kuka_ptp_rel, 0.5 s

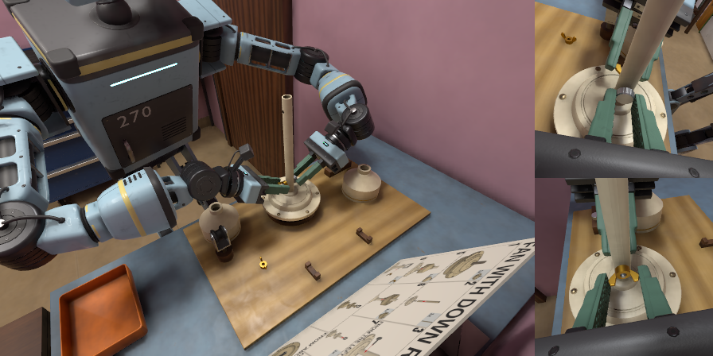R joints 93 24 -88 103 -126 28 7, 491 112 108, 27 83 -49, 96 -23 14, 32. L joints 89 48 -75 82 -44 72 -84, 504 167 107, -23 -84 -48, -97 23 6, 19. Torso joints 420. Base. Camera 854 -230 575, -58 48 -66, 69 72 -7

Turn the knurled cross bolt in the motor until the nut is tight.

R: PTP_REL {A1 -1.47, A2 -0.99, A3 4.02, A4 -8.98, A5 41.79, A6 2.53, A7 -19.05}
R: GRIP(0.1)
L: PTP_REL {A1 -17.73, A2 7.84, A3 14.31, A4 14.23, A5 -0.71, A6 -22.41, A7 -41.37}
L: GRIP(10.9)
